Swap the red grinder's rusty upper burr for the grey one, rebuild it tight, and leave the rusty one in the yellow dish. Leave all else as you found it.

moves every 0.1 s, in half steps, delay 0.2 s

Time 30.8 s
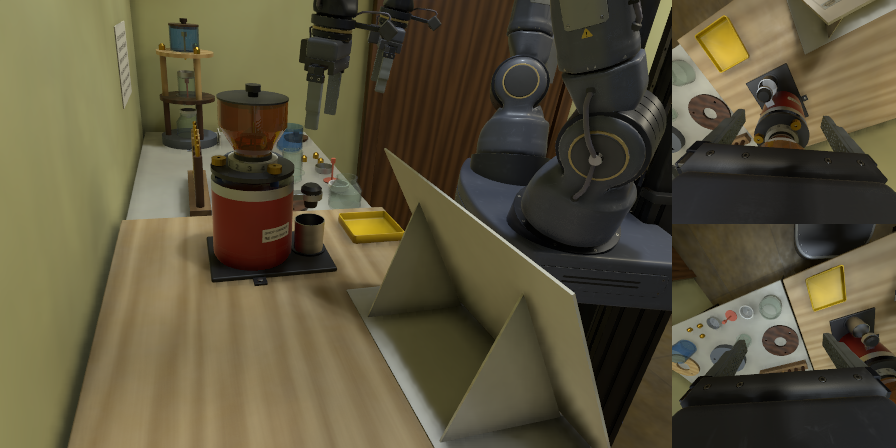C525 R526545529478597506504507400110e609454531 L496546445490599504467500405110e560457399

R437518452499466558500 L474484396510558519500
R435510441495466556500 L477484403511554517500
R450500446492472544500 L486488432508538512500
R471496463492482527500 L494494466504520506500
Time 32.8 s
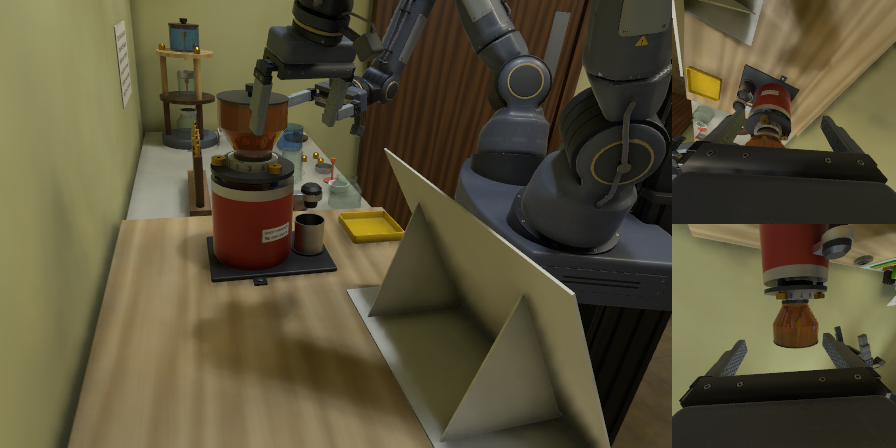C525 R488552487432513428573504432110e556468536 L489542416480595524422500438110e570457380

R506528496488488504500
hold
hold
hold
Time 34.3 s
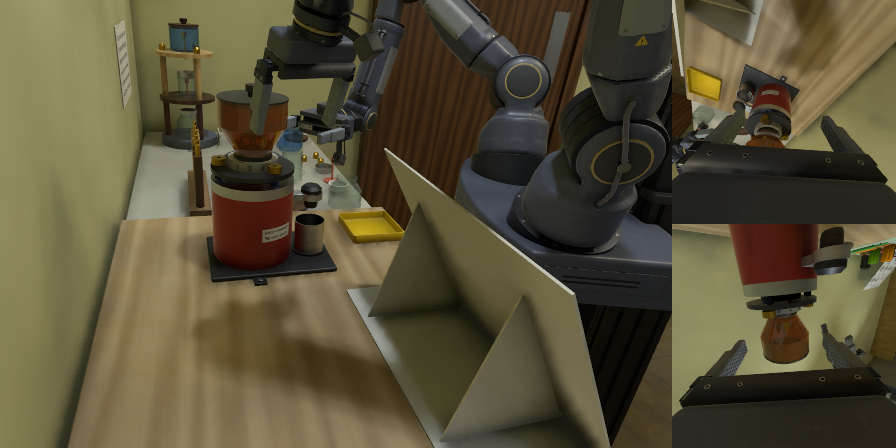C525 R484561478443500418582500443107e539485539 L489542416480595524422500438110e570457380

R457504434 L503498499
R464500443500502500497
R466498450
R469498454500500500497
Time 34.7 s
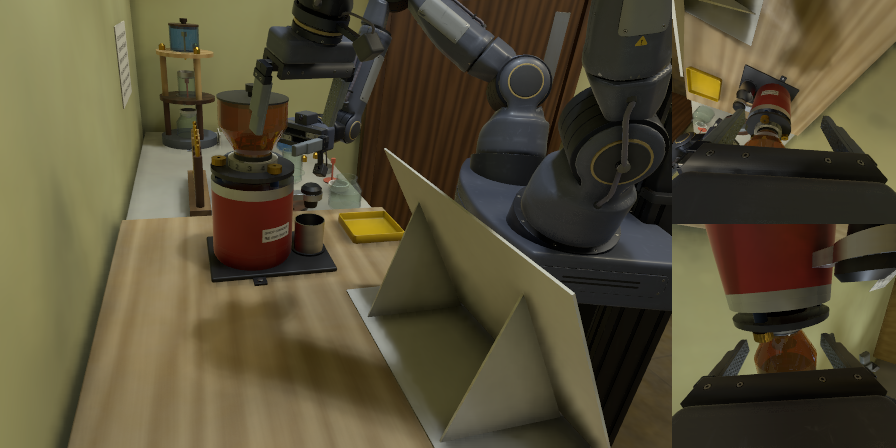C525 R474562464442500418582500442101e532490531 L489542416480595524422500438110e570457380

R473498459
R484500475500500500497
hold
R502498501
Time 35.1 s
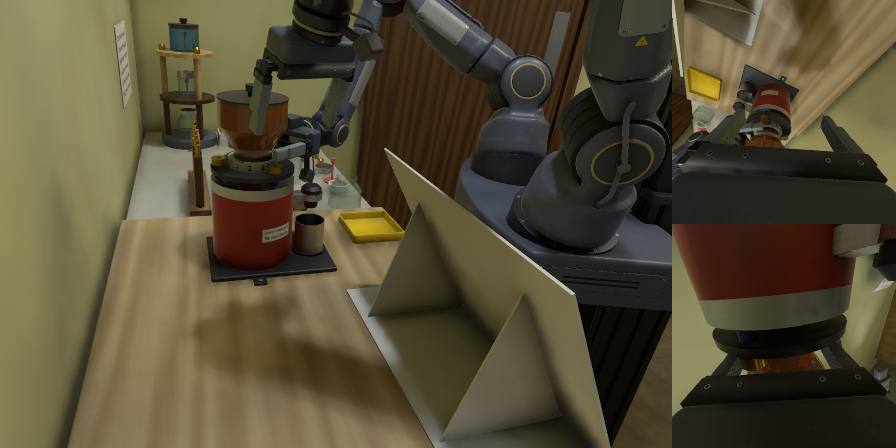C525 R467562455442500418582500442095e529492525 L489542416480595524422500438110e570457380

R504498501502500501497
hold
R502498501500500500497
hold
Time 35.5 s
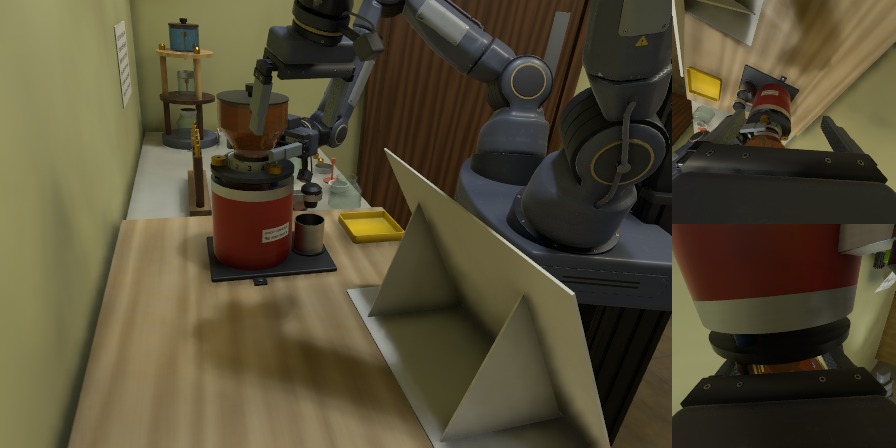C525 R467563454442500418582500442092e528492525 L489542416480595524422500438110e570457380

R502498501499500502497
hold
R502498501500500500497
R502498501
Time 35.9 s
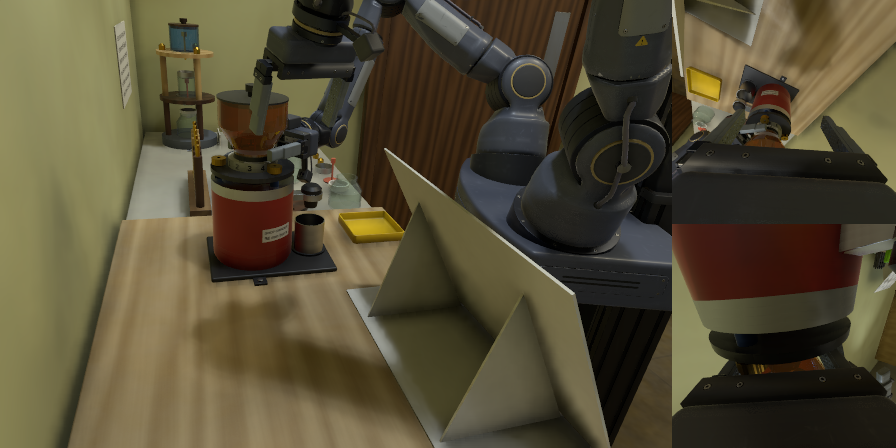C525 R467562454442500418582500442086e528493525 L489542416480595524422500438110e570457380

R503498499500500500497
hold
R503498499500500500497
R504498500
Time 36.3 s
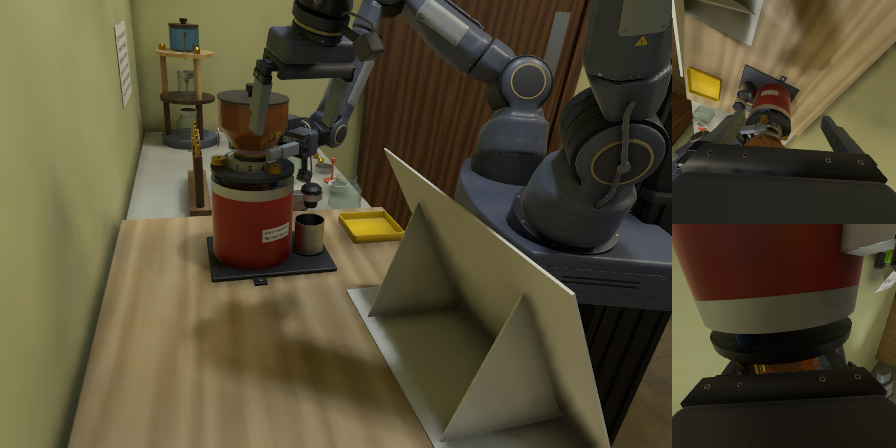C525 R467562454442500419581500442080e528492525 L489542416480595524422500438110e570457380

hold
hold
R503482499
R504466500e515474495
R503452503
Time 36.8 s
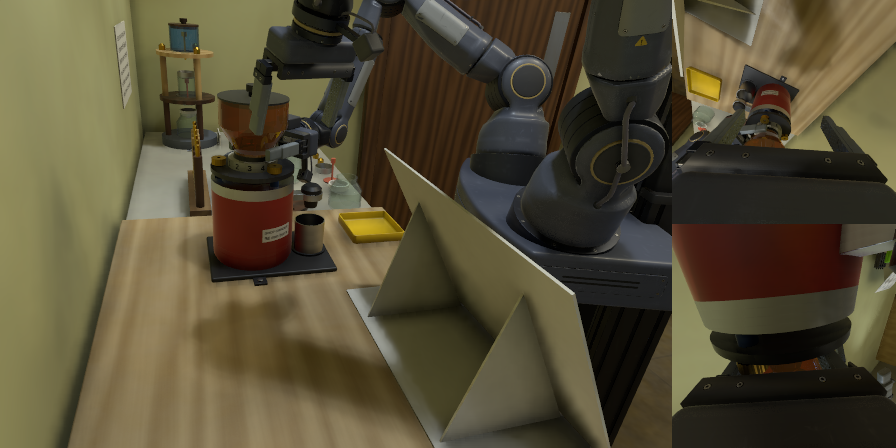C525 R467563454442500419581500442079e528492525 L489542416480595524422500438110e570457380

R502454511500502500500
R494464543500508500500
R492478572499512502500
R487490594499514502500
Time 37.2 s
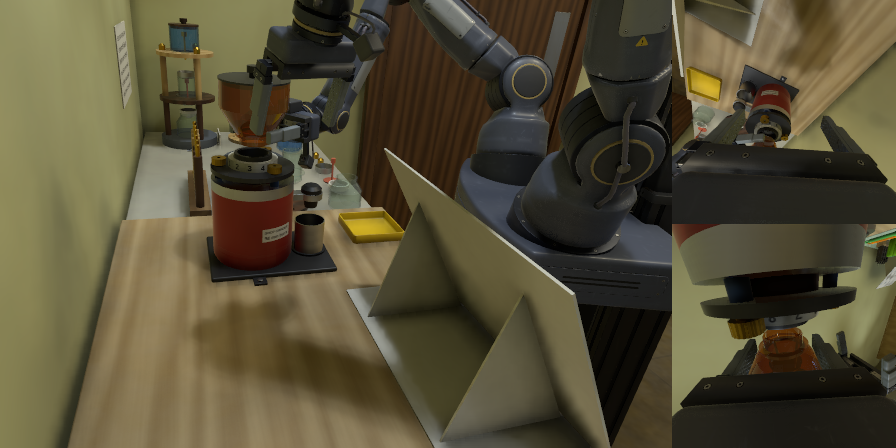C525 R467554456441501419581500441079e532486525 L489542415480595524422500438110e570457380

R488496598500516500500 L500500504498496499492
R486498602500518500500 L493506523495478496500
R487496600499518502500 L485514545493458491500
R486498604499518502500 L475522570491436486500
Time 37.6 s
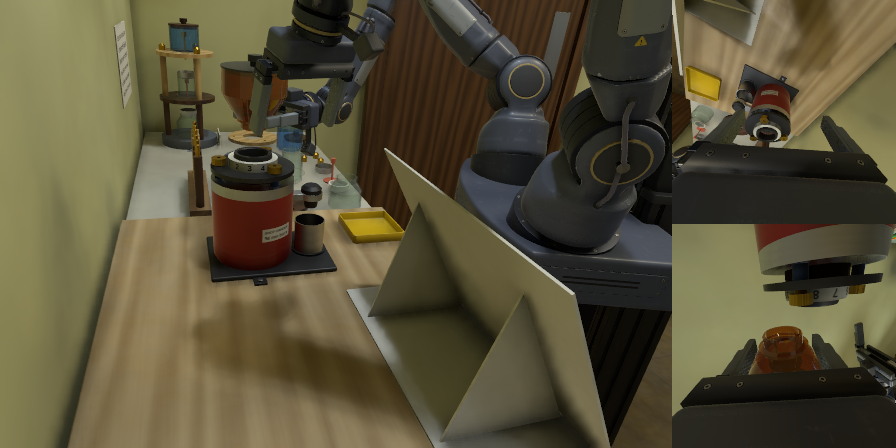C525 R464553474433501426574500433079e537483532 L488542416480595523423500436110e570457380

R487498600500516500500 L472524579489424483500
R488498603500518500500e514500525 L472526588490418481500
R489496601500518500500e513500522 L472526588493418480500
R489498601500518500500e512504524 L472528588497418480500
